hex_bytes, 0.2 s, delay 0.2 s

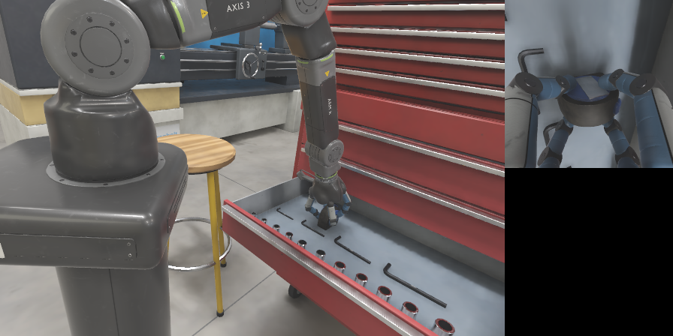R 274 467 772, 29 92 27, 96 -28 -7, 43, tips 0 -31 146, 28 -3 146, -3 28 145, -28 2 146. Camera 1035, 3 40 92, 100 -8 0

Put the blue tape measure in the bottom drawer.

8008008008008008009658007AB80085F80E7FF81586D8007977ED800
